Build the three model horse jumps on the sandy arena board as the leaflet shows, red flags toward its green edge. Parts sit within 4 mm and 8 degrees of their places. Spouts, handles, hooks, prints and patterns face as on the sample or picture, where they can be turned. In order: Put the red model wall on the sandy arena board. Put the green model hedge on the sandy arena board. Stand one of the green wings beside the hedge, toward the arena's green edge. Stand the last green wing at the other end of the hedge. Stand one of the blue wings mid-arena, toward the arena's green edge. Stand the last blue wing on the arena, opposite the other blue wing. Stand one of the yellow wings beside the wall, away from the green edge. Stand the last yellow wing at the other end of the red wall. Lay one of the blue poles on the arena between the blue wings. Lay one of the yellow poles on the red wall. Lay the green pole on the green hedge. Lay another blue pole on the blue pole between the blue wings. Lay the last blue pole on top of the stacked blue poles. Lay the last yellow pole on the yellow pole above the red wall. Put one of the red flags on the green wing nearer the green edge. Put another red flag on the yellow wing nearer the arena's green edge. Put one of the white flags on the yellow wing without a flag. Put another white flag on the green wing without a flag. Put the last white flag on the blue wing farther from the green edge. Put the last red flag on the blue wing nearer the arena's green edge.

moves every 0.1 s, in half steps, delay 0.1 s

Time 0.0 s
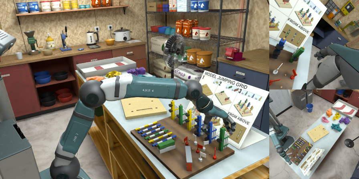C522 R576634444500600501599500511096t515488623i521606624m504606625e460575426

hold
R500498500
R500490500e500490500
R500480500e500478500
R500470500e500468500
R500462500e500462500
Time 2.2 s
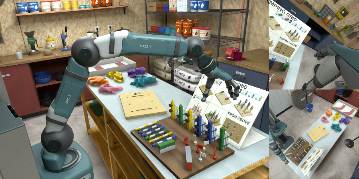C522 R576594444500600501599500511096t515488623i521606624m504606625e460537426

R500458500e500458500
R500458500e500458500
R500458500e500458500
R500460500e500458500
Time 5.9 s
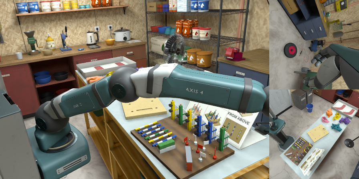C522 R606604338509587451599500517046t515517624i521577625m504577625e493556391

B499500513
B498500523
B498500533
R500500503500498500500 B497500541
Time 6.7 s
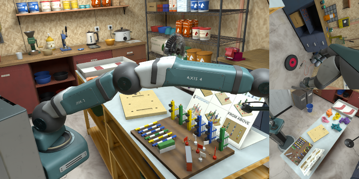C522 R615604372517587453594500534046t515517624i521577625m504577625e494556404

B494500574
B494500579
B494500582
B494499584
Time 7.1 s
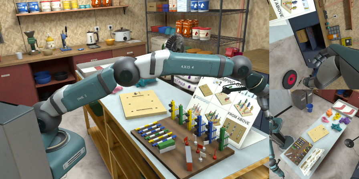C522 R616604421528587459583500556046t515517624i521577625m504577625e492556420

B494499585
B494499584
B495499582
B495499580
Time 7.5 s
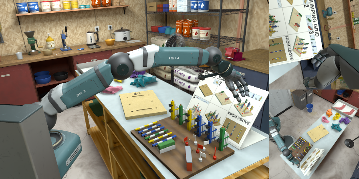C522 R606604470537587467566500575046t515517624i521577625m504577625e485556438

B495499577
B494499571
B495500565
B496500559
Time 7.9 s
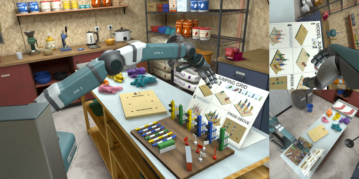C522 R587604509543587476548500587046t515517624i521577625m504577625e476556453

B497500552
R500500500 B497500544
B497500536
B498500526
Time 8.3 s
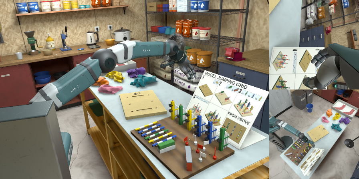C522 R570604533546587482535500594046t515517624i521577625m504577625e467556461

R500500500 B499500517
R501500499
B503500502
B509500500
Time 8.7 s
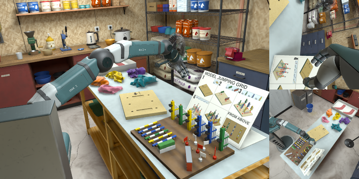C522 R564604539547587484531500595046t515517624i521577625m504577625e464556464

R500500503 B518500501
B526500502
B533500503
B539500504
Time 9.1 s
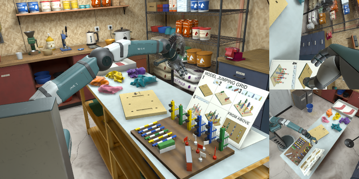C522 R562604548547587485531500595046t515517624i521577625m504577625e463556470

B546500505
B551500505
B557500506
B562500506
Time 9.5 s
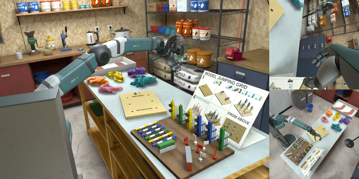C522 R556604569547587485530500595046t515517624i521577625m504577625e458556489

B567500506
B569500506
B571501507
B573501508
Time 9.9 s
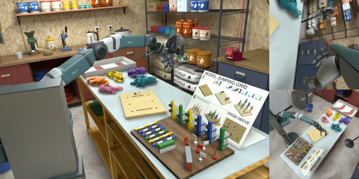C522 R549604595548587486528500596046t515517624i521577625m504577625e451556517

B574501506
B575500505
B574500505
B572500506
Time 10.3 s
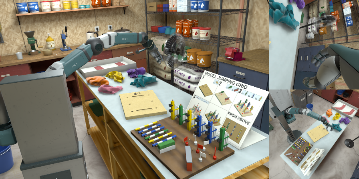C522 R537604632548587487526500596046t515517624i521577625m504577625e442556548

B569501507
B566501507
B562500505
B558500503
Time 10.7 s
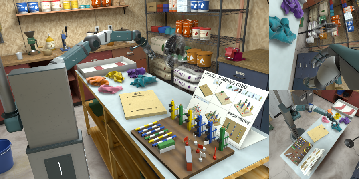C522 R526604663548587488524500597046t515517624i521577625m504577625e432556577

B553500504
B547500505
B540500504
B532500504
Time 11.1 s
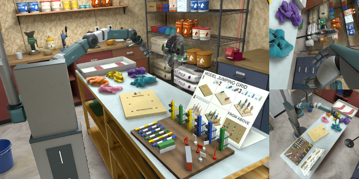C522 R518604685548587488523500597046t515517624i521577625m504577625e426556600

B525500503
B518500501
B511500500
hold
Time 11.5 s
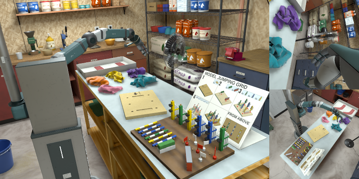C522 R514604696548587488523500597046t515517624i521577625m504577625e422556611

B500500494
B499500486
B500500477
R500500500 B500500469
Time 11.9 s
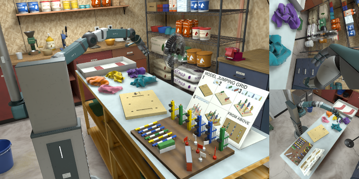C522 R518604692548587487525500597046t515517624i521577625m504577625e422556611

R501500499 B500500461
B500500455
B500500449
R500500500 B500500442
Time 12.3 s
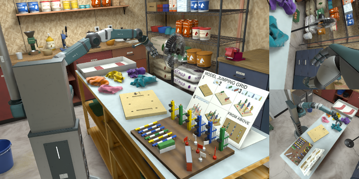C522 R534604674546587482536500593046t515517624i521577625m504577625e429556605

B500500435
B500500431
R501500499 B500500427
B500500422
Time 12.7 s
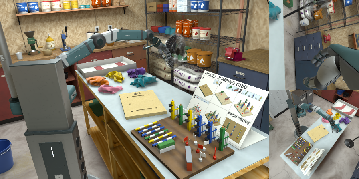C522 R556604640542587473553500585046t515517624i521577625m504577625e439556593

B500500419
B500500417
B500500415
B500500414
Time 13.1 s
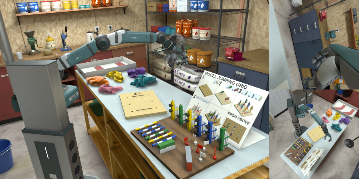C522 R573604593534587464572500569046t515517624i521577625m504577625e449556576

B500500413
B500500415
B500500416
B500500419
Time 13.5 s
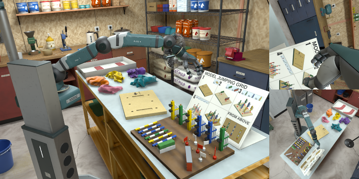C522 R579604540524587457587500549046t515517624i521577625m504577625e454556555

B500500421
B500500426
B500500430
B499500435
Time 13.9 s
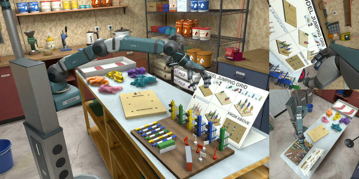C522 R574604498515587453595500531046t515517624i521577625m504577625e454556535

B499500440
B500500447
R500500503 B501500454
B500500461
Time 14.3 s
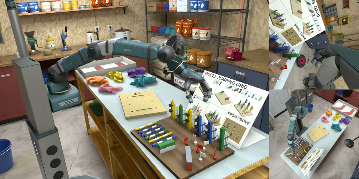C522 R562604463506587451599500513046t515517624i521577625m504577625e451556520

B500500468
R499498499 B500500476
B500500484
R501500504 B500500492
